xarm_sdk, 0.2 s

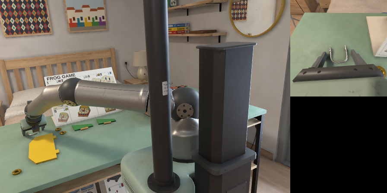R 735 474 16, 69 13 -71, 19 -98 0, 80. Base. Camera -515 404 502, 86 -41 -29, -45 -89 -7
arm.set_servo_cartesian([734.7, 474.4, 15.6, -180.0, -45.0, 10.9])
arm.set_gripper_position(620)
base.move(0.0, 0.0, 0.0)

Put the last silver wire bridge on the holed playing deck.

arm.set_servo_cartesian([734.9, 474.5, 14.3, -179.9, -44.9, 10.9])
arm.set_gripper_position(357)
